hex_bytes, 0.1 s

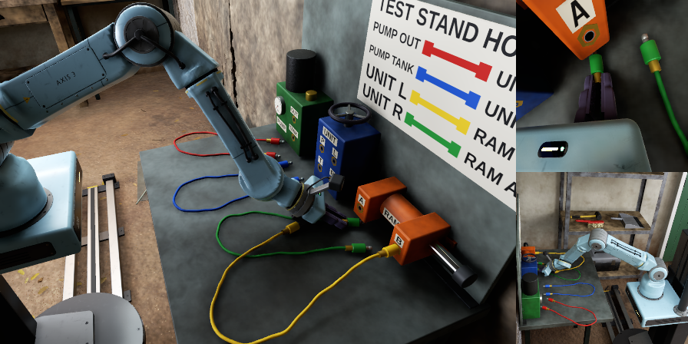R 160 538 530, 83 55 -8, -10 0 -99, 9. Base. Camera 551, -1 60 80, 100 2 0

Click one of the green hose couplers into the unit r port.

7EC8037B4800800800FFF800800800
